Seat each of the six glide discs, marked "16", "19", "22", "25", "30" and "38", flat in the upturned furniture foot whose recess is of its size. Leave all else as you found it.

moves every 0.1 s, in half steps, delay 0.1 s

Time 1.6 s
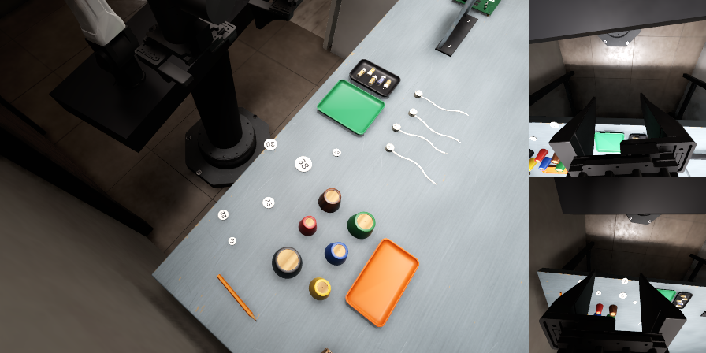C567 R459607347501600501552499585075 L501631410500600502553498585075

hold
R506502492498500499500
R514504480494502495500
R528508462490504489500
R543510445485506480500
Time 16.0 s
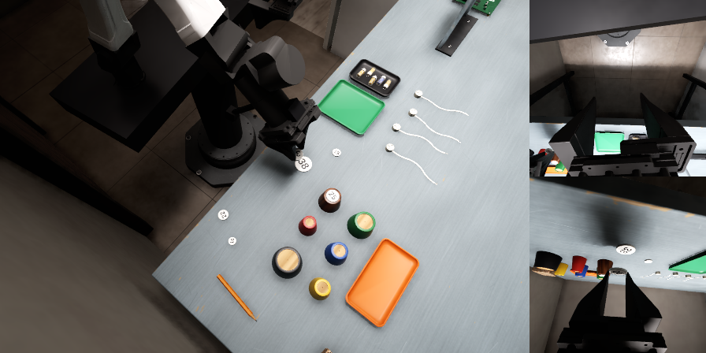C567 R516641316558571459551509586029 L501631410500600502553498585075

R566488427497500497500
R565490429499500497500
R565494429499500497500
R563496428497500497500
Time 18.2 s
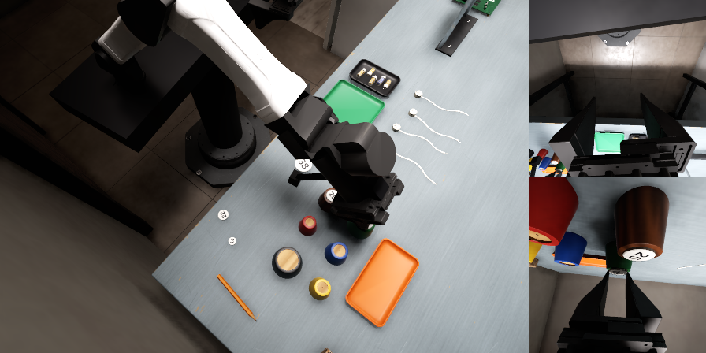C567 R545645284562565455552509585029 L501631410500600502553498585075

R495496498
R495496502
hold
R497496501498500499500
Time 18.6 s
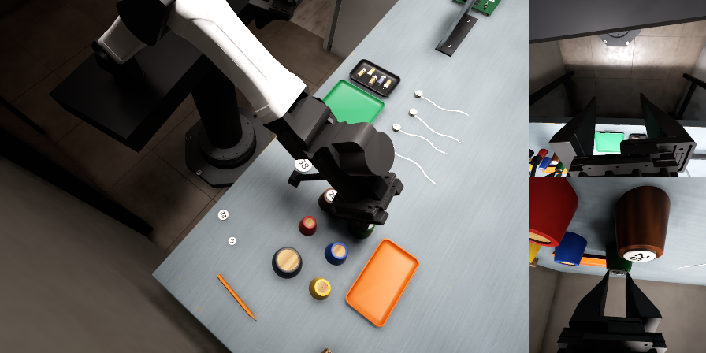C567 R545644284562564455552509585029 L501631410500600502553498585075

hold
hold
hold
R496496500500500500513
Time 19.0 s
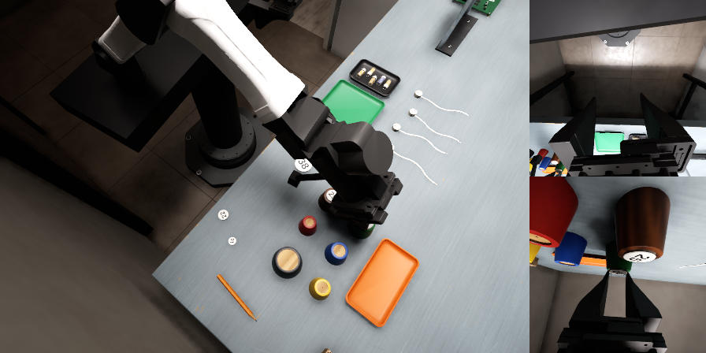C567 R545644284562564455552509585029 L501631410500600502553498585075

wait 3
R498496499
hold
hold
R498486499
R499478502
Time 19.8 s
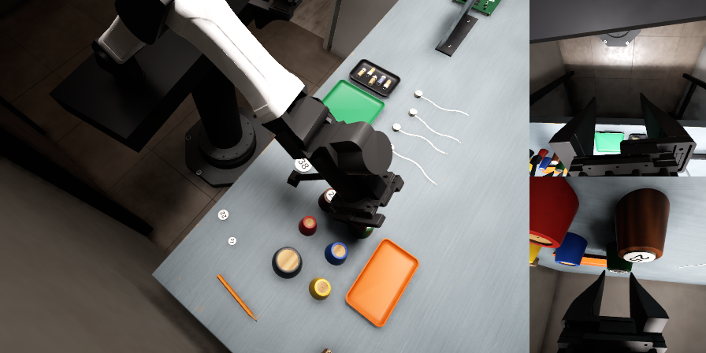C567 R545644284562564455552509585042 L501631410500600502553498585075

R499476522501496503500
R496474542503492503500
R494474567502488505500
R491476584504486506491
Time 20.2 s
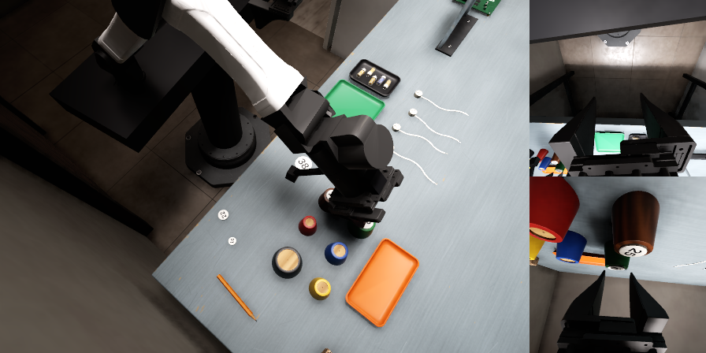C567 R544642289562566458549509587042 L501631410500600502553498585075

R489486592505484509500
R485496592505484509500
R482506593507486510500
R482514588507486510500
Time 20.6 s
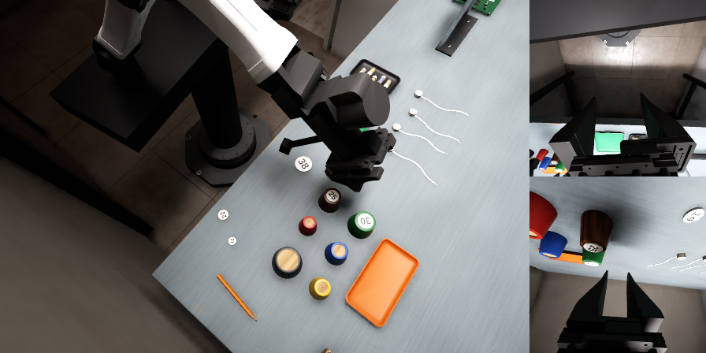C567 R542640307563570466540509591033 L501631410500600502553498585075

R485522586505488509500
R486532579503488508500
R490540561504490506500
R492546542502494505500
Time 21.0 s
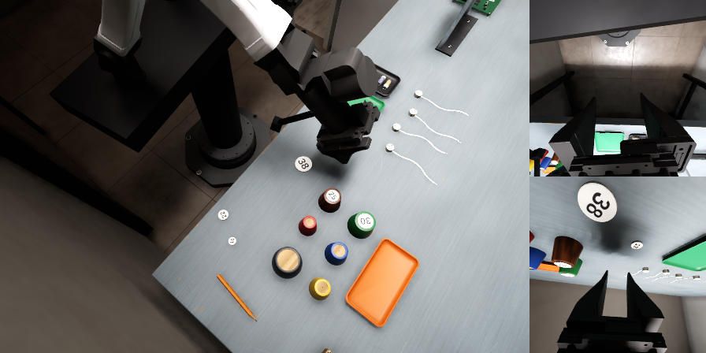C567 R539646323560575474531508595033 L501631410500600502553498585075

R498536523
R500530511
R498524505502500501500
hold
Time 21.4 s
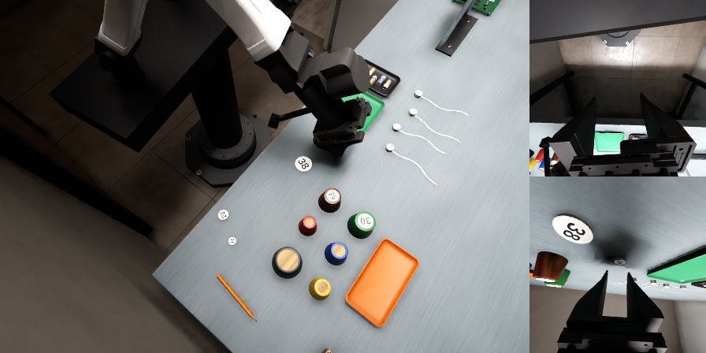C567 R538651326560576475530508595033 L501631410500600502553498585075

R498514505
hold
R497510503
hold
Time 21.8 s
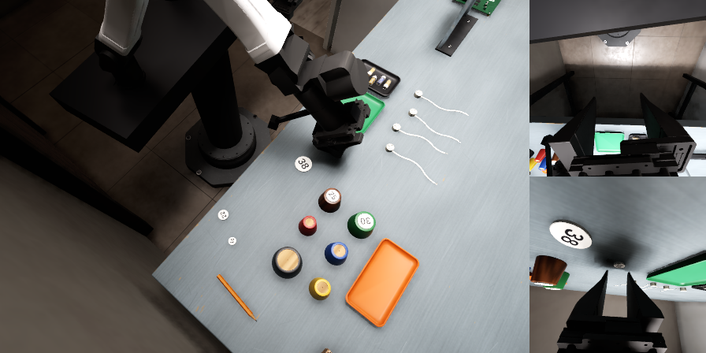C567 R538652327560576475529508595033 L501631410500600502553498585075

R497510503
R496514505
R495520506
R496520505
R497518503
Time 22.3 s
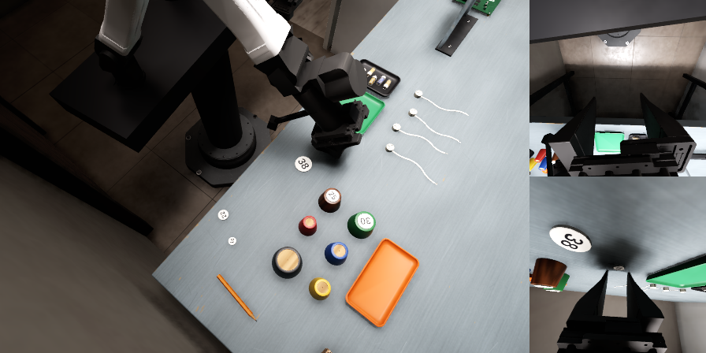C567 R537654327560576475529508595033 L501631410500600502553498585075

hold
R500510504
hold
R499508502500500500481
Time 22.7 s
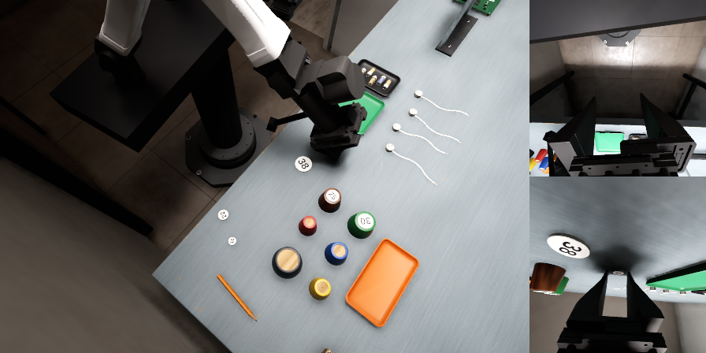C567 R537655327560576475529508595033 L501631410500600502553498585075

hold
hold
R497510503501500503500
hold
R497508503501500503494
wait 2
R499494502500500500500
R503478499
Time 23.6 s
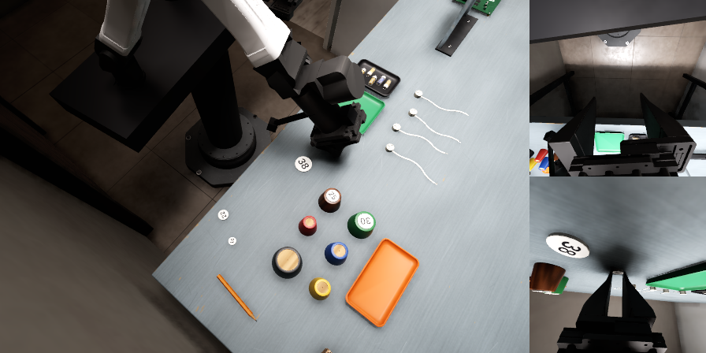C567 R538655327560576475529508595018 L501631410500600502553498585075

R501458494498502499500
R500440485
R496430461498506495500
R492432430496512494500
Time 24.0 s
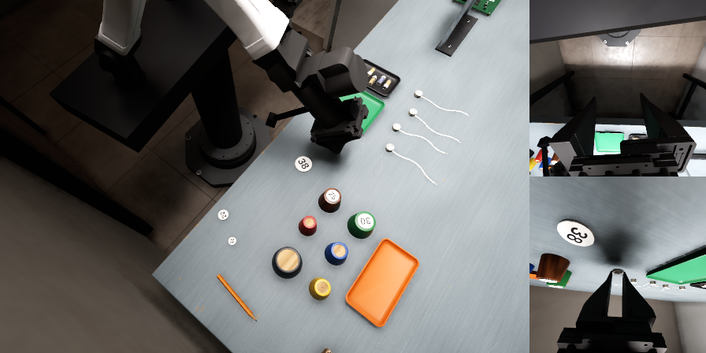C567 R537647324560576474531508595018 L501631410500600502553498585075

R483454411496516494500
R480476408495516496500
R478484407495516496500
R481488406496516494500
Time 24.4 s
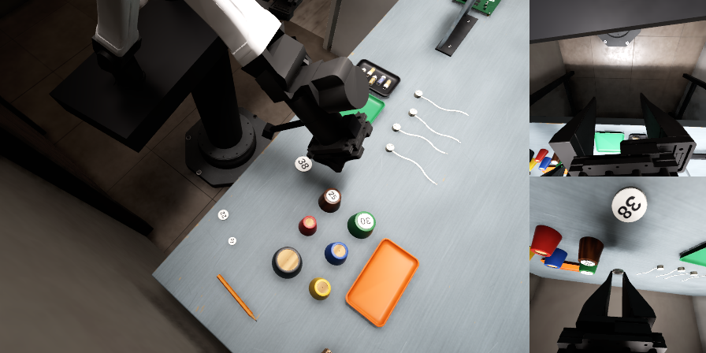C567 R533640306559573465542510590018 L501631410500600502553498585075

R479494405498518495500
R478500402498518495500
R476502402498518495500
R476502403498518495500
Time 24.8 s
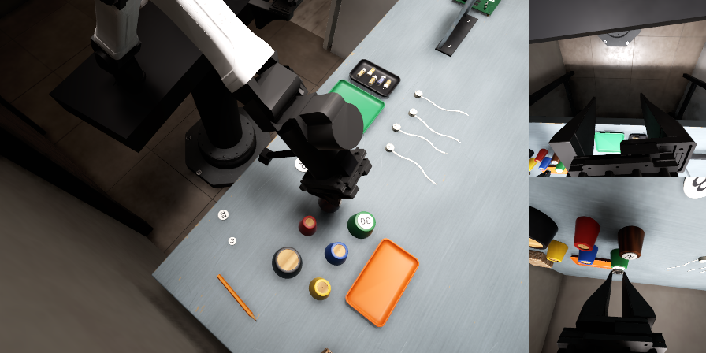C567 R529639287557570456553509584018 L501631410500600502553498585075

R476502402498518495500
R476504402498520495500
R474508403497520497500
R474512407497520497500
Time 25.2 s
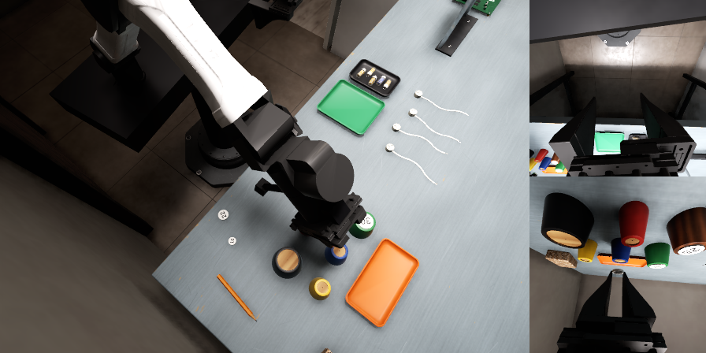C567 R525639268553566447564509576018 L501631410500600502553498585075

R479514420497516497500
R483514440499512497500
R487514457501510498500
R492512470500508500500
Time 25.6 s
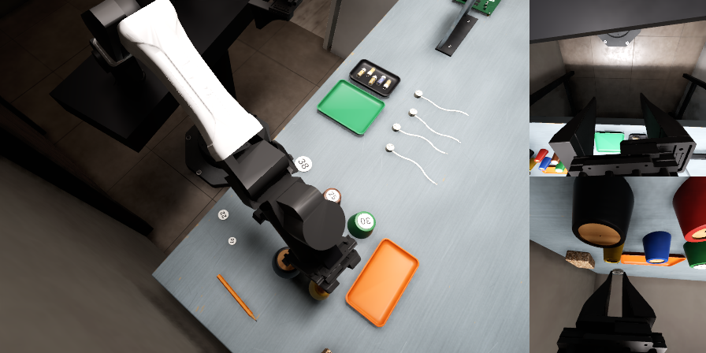C567 R522641256550564442570509571018 L501631410500600502553498585075

R495510482
R498508490500502500500
hold
hold
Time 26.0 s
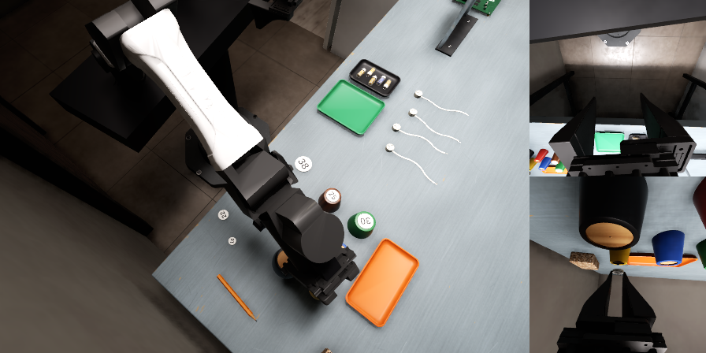C567 R522641254549564441571509570018 L501631410500600502553498585075

hold
R498514499
R497524503
R495526502
R493524501
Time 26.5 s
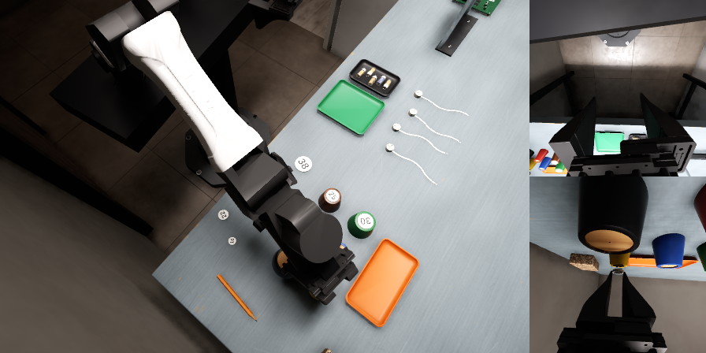C567 R522644254549564441571509570018 L501631410500600502553498585075

R496508500
R499498502498500499500
R496498500
R498498504
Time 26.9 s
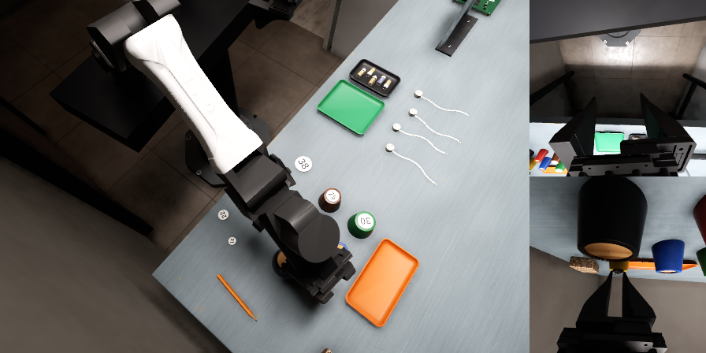C567 R522644254550563441571509570018 L501631410500600502553498585075

hold
hold
R497498503502502501513
hold
R498496504500500500500
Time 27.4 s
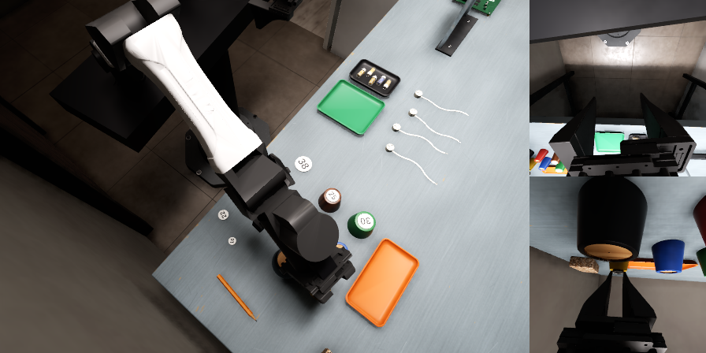C567 R521644254549563441572509569031 L501631410500600502553498585075

hold
R500494500
hold
hold
R501482498
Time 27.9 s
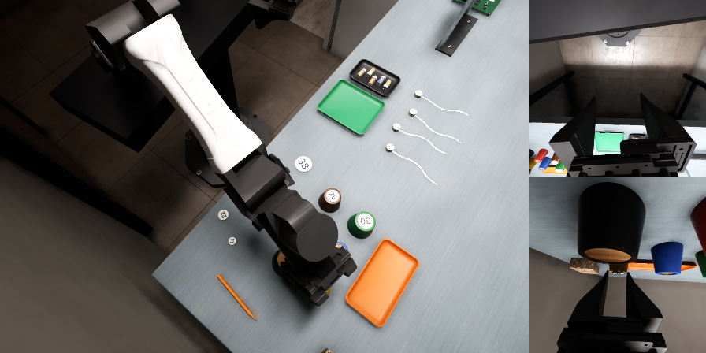C567 R521645255549564441571509569031 L501631410500600502553498585075

R498474499
R484468502500502500500
R472466514502504501500
R450468523502506501500
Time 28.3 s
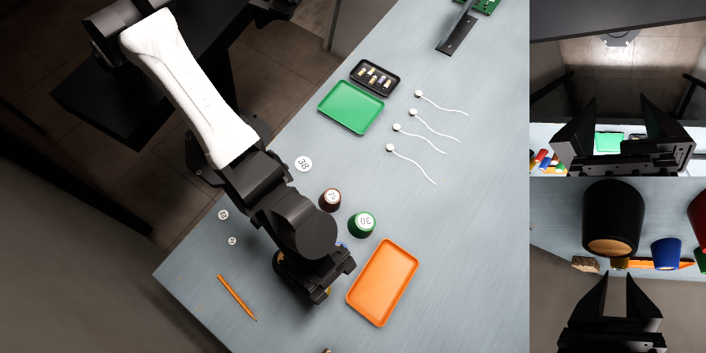C567 R518641256549564441572509569031 L501631410500600502553498585075

R435476532502508501500
R424486538502508501500
R423494540504508502500
R423500540504508502500
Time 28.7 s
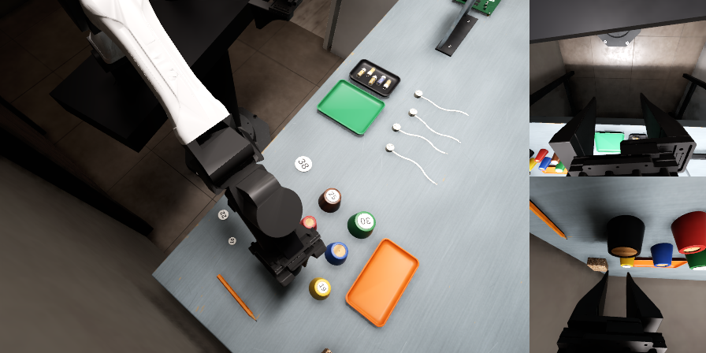C567 R505639263545566440575508565031 L501631410500600502553498585075

R425504541504508502500
R424510542504508502500
R426516541504506502500
R433526538502506501500
